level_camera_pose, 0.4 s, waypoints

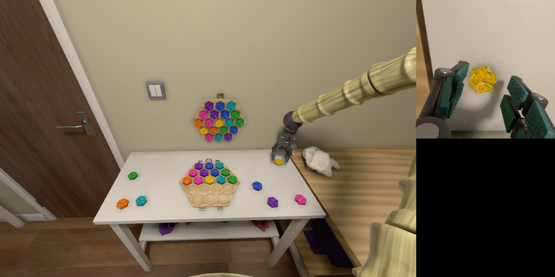R 400 601 650, 0 100 0, -97 0 26, 57. Base. Head -13 36. Camera 660, 0 59 81, 100 0 0
R600650413500600500403500526057 B500500500 E500500

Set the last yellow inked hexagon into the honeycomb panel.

R601651413501600500404501527057
